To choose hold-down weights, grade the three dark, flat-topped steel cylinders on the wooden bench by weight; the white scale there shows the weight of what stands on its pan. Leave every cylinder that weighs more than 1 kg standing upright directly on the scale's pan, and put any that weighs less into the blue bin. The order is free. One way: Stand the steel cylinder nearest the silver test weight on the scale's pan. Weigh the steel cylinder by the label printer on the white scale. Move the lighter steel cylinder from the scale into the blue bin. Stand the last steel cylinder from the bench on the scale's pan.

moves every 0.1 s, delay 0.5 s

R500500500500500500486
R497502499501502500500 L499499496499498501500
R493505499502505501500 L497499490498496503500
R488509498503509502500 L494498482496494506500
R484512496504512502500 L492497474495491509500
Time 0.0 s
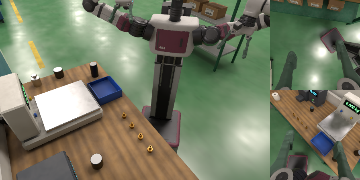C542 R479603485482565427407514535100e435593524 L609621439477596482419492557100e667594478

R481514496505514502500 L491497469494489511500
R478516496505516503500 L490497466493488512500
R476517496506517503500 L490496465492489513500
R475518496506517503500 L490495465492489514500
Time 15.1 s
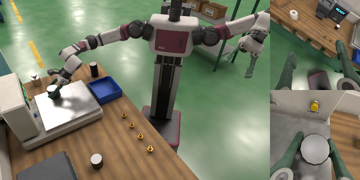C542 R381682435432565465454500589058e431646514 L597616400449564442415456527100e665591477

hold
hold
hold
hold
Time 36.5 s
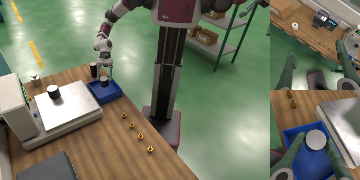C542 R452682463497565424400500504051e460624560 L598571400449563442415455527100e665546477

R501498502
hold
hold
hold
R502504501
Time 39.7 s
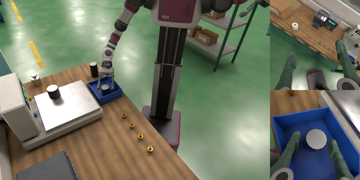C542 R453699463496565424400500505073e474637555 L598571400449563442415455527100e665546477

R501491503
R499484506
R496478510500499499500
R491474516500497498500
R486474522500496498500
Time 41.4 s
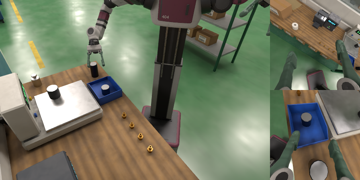C542 R436676495511567426401505489076e458602574 L598571400449563442415455527100e665546477

R497500509500501501500
hold
hold
hold
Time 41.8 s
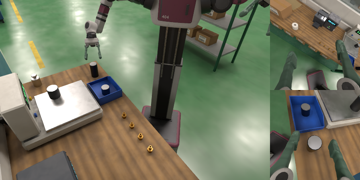C542 R429674512509565425401502489076e459595578 L598571400449563442415455527100e665546477

R501507493
R501515487
R501522481
R501525478
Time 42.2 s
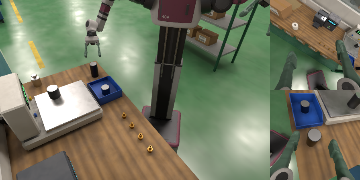C542 R428674517507565424400501491076e461594579 L598571400449563442415455527100e665546477

R501523480500499500500
R501519483500499500486
R501515488
R501510492
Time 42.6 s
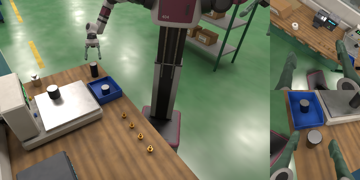C542 R428679513507564424400500491076e461599578 L598571400449563442415455527100e665546477

R501505496
hold
hold
R500499500500500501460
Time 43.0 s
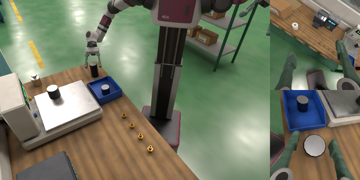C542 R429688504508564423401500490076e463613572 L598571400449563442415455527100e665546477

R500499500500500501460
R500500501500500500460
R500500501500500500460
R500500500500500500490
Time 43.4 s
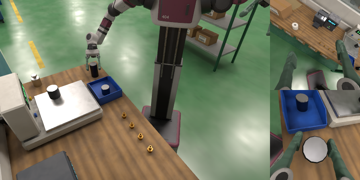C542 R429690503508564424400500490062e464617570 L598571400449563442415455527100e665546477

R500500500500500500490
R500500500500500500490
hold
hold
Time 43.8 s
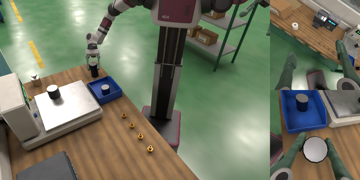C542 R429690503508564424401500490046e464616570 L598571400449563442415455527100e665546477

hold
hold
hold
R500494502
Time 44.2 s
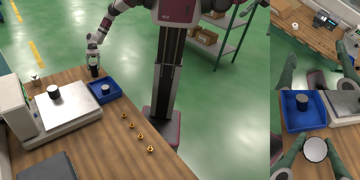C542 R429690503508564424401500490045e464616570 L598571400449563442415455527100e665546477

R500487502
R499478495
R499473487
R497467479500499500500
R494466471501499500500
R491469463501499500500 L503501499
R488471458
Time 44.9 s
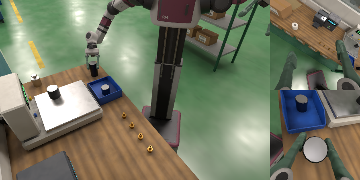C542 R428688503507564424400500490045e463614571 L597571400449564442415456527100e665546477

R487472457500501500500
R487473457500502500500
R487476456500503501500
R486480456500505501500
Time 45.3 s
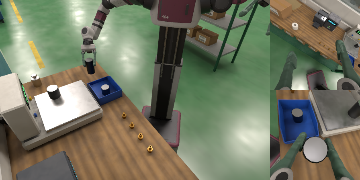C542 R426675492509565424401500489045e456605570 L598571400449563442415455527100e665546477

R485484456500507501500
R484488457500508501500
R486494464500508501500
R490500474500506500500
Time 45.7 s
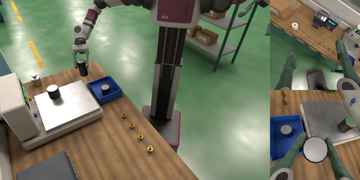C542 R419665472508565424400501490045e445601561 L597571400449564442414456527100e665545477

R495505488500504500500
R500507499
R503504505 L505499504
hold
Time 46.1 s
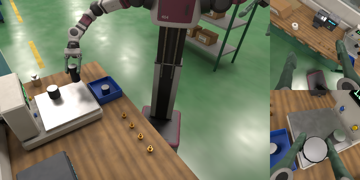C542 R412661452500564423400500500045e440607547 L597571400449564442415456527100e665545477

hold
hold
hold
hold
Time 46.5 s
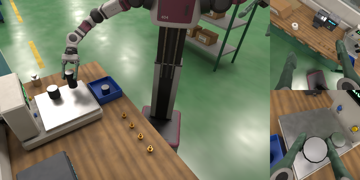C542 R409666446497564423400501505045e441615539 L597571399449564442414456527100e665545477

R503494502501500500500
R504493502
hold
hold
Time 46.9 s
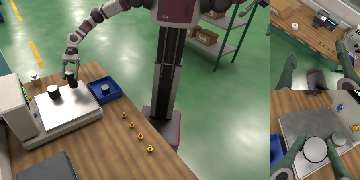C542 R410666447496564423400500505045e441615539 L597571400449564442415456527100e665545477

hold
R502501503501499501500
R503506503
R503507503
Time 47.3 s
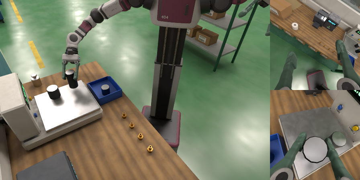C542 R410666447497564424400501505045e441615539 L597571400449564442414456527100e665546477

R503505503
R503502503
R503503501500500501527
hold
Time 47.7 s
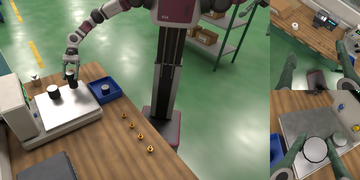C542 R410667447497565424400500504045e441616539 L597571400449564442415456527100e665546477

hold
hold
R500502502
hold
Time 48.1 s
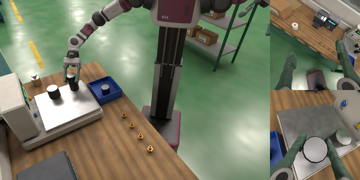C542 R410671447497564424400500504045e443619538 L597571400449564442415456527100e665546477

R499501501500500499500
hold
R500500501500500500500
hold
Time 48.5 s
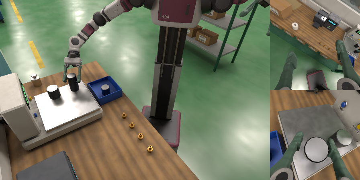C542 R411671447496564423400499504064e443620538 L598571400449563442415455527100e665546477

hold
hold
hold
R500500500
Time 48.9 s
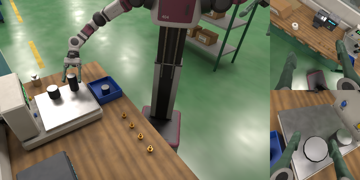C542 R411671447497564423400500504072e443620538 L598571400449563442415455527100e665546477

hold
R500500500
R499501500
hold
R499500500
hold
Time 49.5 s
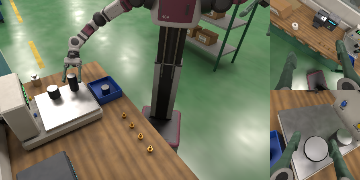C542 R411671447497564424400500504072e443620538 L598571400449563442415455527100e665546477

L500500500
R500497502
R500490506
R501482511
R501475517
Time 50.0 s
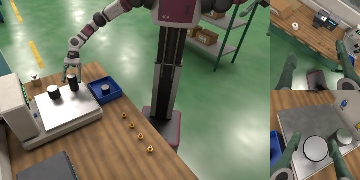C542 R410672447497564424400500504072e444620537 L598571400449563442415455527100e665546477

R501470520
R502468521
R502471518499499500528
R501480512
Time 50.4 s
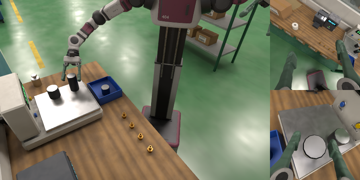C542 R410669449496564424400500504072e443618539 L598571400449563442415455527100e665546477

R500488507
R500493504
R499497502500501500500
R499499501
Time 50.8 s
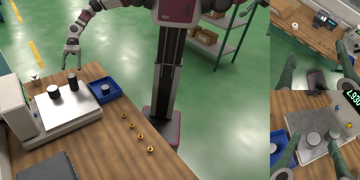C542 R411656458497565424400500504072e439602549 L598571400449563442415455527100e665546477

hold
hold
hold
hold
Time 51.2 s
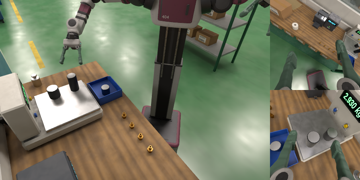C542 R411651461497564424400500504093e437589552 L598571400449563442415455527100e665546477

hold
hold
hold
hold
